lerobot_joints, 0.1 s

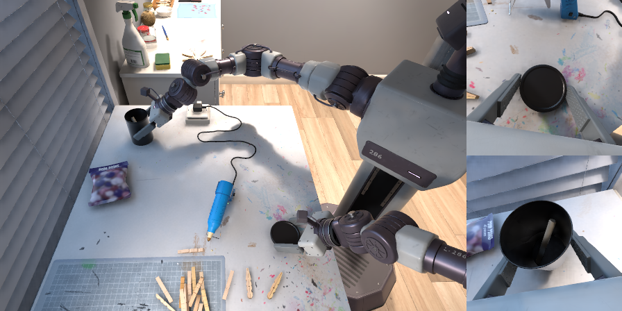R joints -39 78 44 87 -44 -29 -78, 458 -751 803, 58 -50 -64, -65 -76 0, 84. L joints 101 13 -118 120 -24 -18 -73, 407 -127 764, 11 -64 -76, -99 -17 0, 85. Torso joints 546. Camera 792 3 1484, -51 -45 -73, -68 73 3
{"right_j1.pos": -38.8, "right_j2.pos": 77.5, "right_j3.pos": 43.9, "right_j4.pos": 87.3, "right_j5.pos": -44.1, "right_j6.pos": -29.2, "right_j7.pos": -78.3, "right_grip.pos": 81, "left_j1.pos": 101.0, "left_j2.pos": 13.2, "left_j3.pos": -117.6, "left_j4.pos": 120.5, "left_j5.pos": -24.4, "left_j6.pos": -17.6, "left_j7.pos": -73.4, "left_grip.pos": 82, "t1.pos": 545.9}

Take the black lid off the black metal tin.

{"right_j1.pos": -38.8, "right_j2.pos": 77.9, "right_j3.pos": 43.4, "right_j4.pos": 87.0, "right_j5.pos": -44.1, "right_j6.pos": -28.9, "right_j7.pos": -77.9, "right_grip.pos": 86, "left_j1.pos": 100.9, "left_j2.pos": 13.0, "left_j3.pos": -117.8, "left_j4.pos": 120.0, "left_j5.pos": -24.6, "left_j6.pos": -17.2, "left_j7.pos": -73.3, "left_grip.pos": 95, "t1.pos": 545.6}
